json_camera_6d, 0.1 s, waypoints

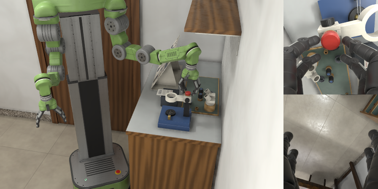R -504 147 1684, 1 84 54, 95 -17 24, 126, tips 18 -74 147, 18 74 147, -18 74 147, -18 -74 147. L 274 -20 1748, 1 84 54, -89 -24 39, 37, tips 19 27 146, 18 -27 147, -18 -26 147, -18 27 146. Base. Camera 1155, -1 -84 -54
{"right": {"position": [-0.504, 0.147, 1.684], "rotation": [-0.297, -0.516, 0.804, 0.955, -0.168, 0.244], "gripper": 0.126, "thumb": [0.018, -0.074, 0.147], "index": [0.018, 0.074, 0.147], "middle": [-0.018, 0.074, 0.147], "ring": [-0.018, -0.074, 0.147]}, "left": {"position": [0.274, -0.020, 1.748], "rotation": [-0.452, 0.488, -0.747, -0.892, -0.235, 0.386], "gripper": 0.037, "thumb": [0.019, 0.027, 0.146], "index": [0.018, -0.027, 0.147], "middle": [-0.018, -0.026, 0.147], "ring": [-0.018, 0.027, 0.146]}, "base": [0.000, 0.000, 0.000]}

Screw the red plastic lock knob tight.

{"right": {"position": [-0.503, 0.148, 1.684], "rotation": [-0.297, -0.515, 0.804, 0.955, -0.170, 0.244], "gripper": 0.126, "thumb": [0.018, -0.074, 0.147], "index": [0.018, 0.074, 0.147], "middle": [-0.018, 0.074, 0.147], "ring": [-0.018, -0.074, 0.147]}, "left": {"position": [0.273, -0.020, 1.749], "rotation": [-0.412, 0.498, -0.763, -0.911, -0.215, 0.352], "gripper": 0.038, "thumb": [0.019, 0.027, 0.147], "index": [0.018, -0.027, 0.147], "middle": [-0.018, -0.027, 0.147], "ring": [-0.018, 0.026, 0.146]}, "base": [0.000, 0.000, 0.000]}
